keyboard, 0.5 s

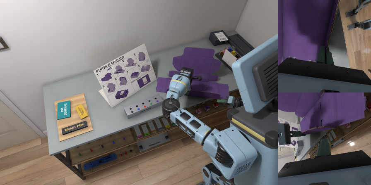R 512 1137 747, -60 61 52, 72 69 3, 0. L 307 1142 831, 18 98 -1, -17 2 -99, 2. Base. Camera 1184, -3 81 59, 100 4 0

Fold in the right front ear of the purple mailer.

R> d6 f5 w58 q6 L> f2 x2
